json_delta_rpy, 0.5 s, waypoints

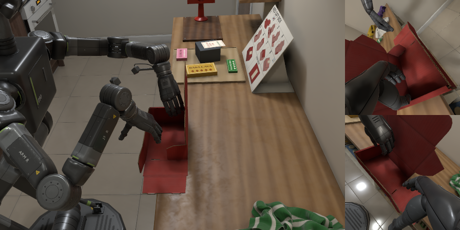R 426 -156 1002, -28 13 -95, 92 31 -23, 96, tips 15 -12 123, 21 104 125, 4 106 125, -12 107 122, -28 104 103. L 534 63 954, 24 12 -96, -9 99 10, 38, tips 15 -20 124, 21 -73 125, 3 -73 126, -12 -74 122, -28 -76 109. Base. Camera 581 -1081 1746, -3 81 -58, 100 0 -5

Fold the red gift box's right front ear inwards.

{"right": {"position": {"x": -44.8, "y": -11.5, "z": -8.5}, "rotation": {"roll": 15.1, "pitch": 16.9, "yaw": -26.3}, "thumb": {"thumb_x": 0.0, "thumb_y": -0.1, "thumb_z": 0.1}, "index": {"index_x": 0.0, "index_y": 2.1, "index_z": -0.4}, "middle": {"middle_x": 0.1, "middle_y": 0.3, "middle_z": 0.0}, "ring": {"ring_x": 0.2, "ring_y": -0.2, "ring_z": 0.0}, "little": {"little_x": 0.0, "little_y": 0.2, "little_z": 0.0}}, "left": {"position": {"x": -1.8, "y": -5.5, "z": -71.8}, "rotation": {"roll": -0.8, "pitch": 2.2, "yaw": 0.9}, "thumb": {"thumb_x": 0.1, "thumb_y": 0.1, "thumb_z": 0.0}, "index": {"index_x": 0.0, "index_y": -0.1, "index_z": 0.0}, "middle": {"middle_x": 0.0, "middle_y": -0.1, "middle_z": 0.0}, "ring": {"ring_x": 0.0, "ring_y": 0.3, "ring_z": 0.0}, "little": {"little_x": -0.1, "little_y": -0.1, "little_z": 0.0}}, "base": {"forward": -0.1, "left": 0.1, "turn_left": 0.0}}
